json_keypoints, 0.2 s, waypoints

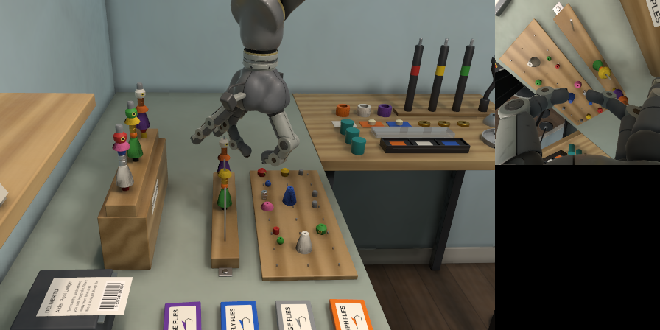R 591 48 140, 1 0 -100, 94 -35 1, 27, tips 0 -26 157, 30 125 157, 0 24 160, -30 122 159. Camera 370 827 538, 26 -85 -45, -95 -30 2
{"arm": {"points": [589.8, 47.7, 260.2, 568.9, 55.8, 140.0, 612.6, 39.6, 140.4], "thumb": [0.0, -26.1, 157.4], "index": [30.3, 124.9, 156.7], "middle": [0.0, 23.8, 160.5], "ring": [-30.3, 122.0, 159.4]}}

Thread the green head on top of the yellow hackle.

{"arm": {"points": [554.0, 45.6, 246.6, 530.7, 48.8, 126.7, 577.1, 42.4, 126.6], "thumb": [0.0, -26.2, 157.3], "index": [30.3, 125.3, 156.9], "middle": [0.0, 23.9, 160.4], "ring": [-30.3, 125.4, 156.1]}}
